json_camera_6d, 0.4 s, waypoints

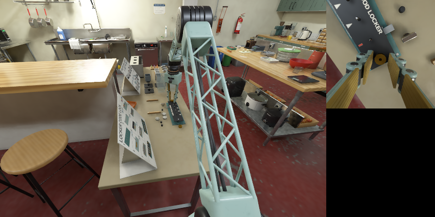R 79 -84 1171, 0 81 58, -89 -27 38, 37. Base. Head -31 36. Camera 680, 0 -81 -59
{"arm": {"position": [0.079, -0.084, 1.171], "rotation": [-0.465, 0.518, -0.718, -0.886, -0.271, 0.377], "gripper": 0.037}, "base": [0.000, 0.000, 0.000], "head": [-0.538, 0.628]}

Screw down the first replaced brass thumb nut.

{"arm": {"position": [0.079, -0.084, 1.171], "rotation": [-0.472, 0.516, -0.715, -0.882, -0.276, 0.383], "gripper": 0.000}, "base": [0.000, 0.000, 0.000], "head": [-0.538, 0.629]}
